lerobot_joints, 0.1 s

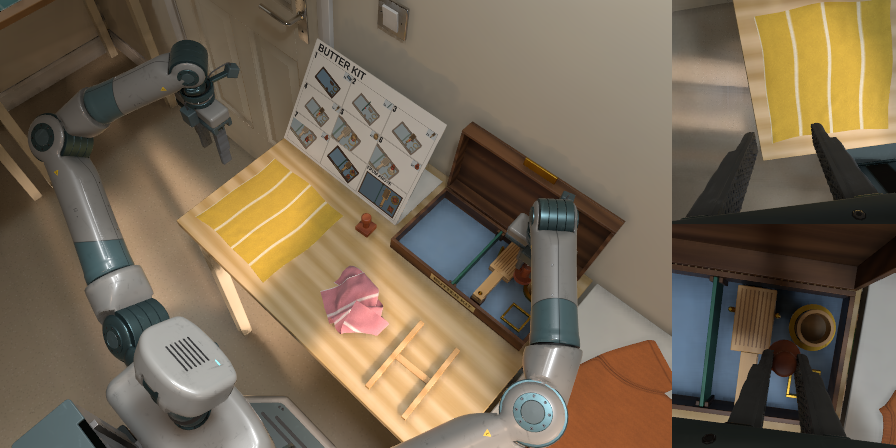R joints 112 29 -97 66 -79 94 -143, 758 -242 131, 16 1 -99, 0 -100 -1, 24. L joints 146 64 -111 102 -60 113 -140, 456 437 231, 0 0 -100, 0 -100 0, 60. Torso joints 452. Base. Camera 74 -357 1259, 36 38 -85, 70 -71 -2
{"right_j1.pos": 112.3, "right_j2.pos": 29.0, "right_j3.pos": -96.8, "right_j4.pos": 66.0, "right_j5.pos": -79.2, "right_j6.pos": 93.9, "right_j7.pos": -143.2, "right_grip.pos": 19, "left_j1.pos": 145.8, "left_j2.pos": 63.6, "left_j3.pos": -111.2, "left_j4.pos": 101.7, "left_j5.pos": -59.8, "left_j6.pos": 113.5, "left_j7.pos": -139.9, "left_grip.pos": 47, "t1.pos": 451.9, "forward.pos": 0.0, "left.pos": 0.0, "turn_left.pos": 0.0}

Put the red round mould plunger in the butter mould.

{"right_j1.pos": 109.7, "right_j2.pos": 27.8, "right_j3.pos": -97.3, "right_j4.pos": 56.0, "right_j5.pos": -81.4, "right_j6.pos": 92.4, "right_j7.pos": -152.0, "right_grip.pos": 0, "left_j1.pos": 145.8, "left_j2.pos": 63.6, "left_j3.pos": -111.2, "left_j4.pos": 101.7, "left_j5.pos": -59.8, "left_j6.pos": 113.5, "left_j7.pos": -139.9, "left_grip.pos": 47, "t1.pos": 451.9, "forward.pos": 0.1, "left.pos": -0.1, "turn_left.pos": 0.0}
